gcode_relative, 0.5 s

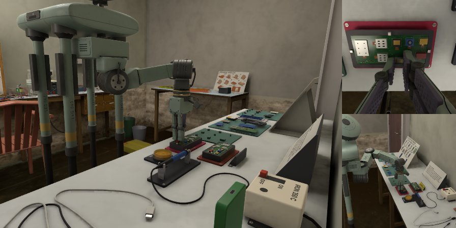R 564 31 39, 1 0 -100, -2 -100 0, 13. Base. Camera 999 -647 289, -57 80 -21, 81 58 3

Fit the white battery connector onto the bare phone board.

G91 G1 X-0.6 Y-0.8 Z-2.7 A0.2 B0.3 C-0.1 S23.3
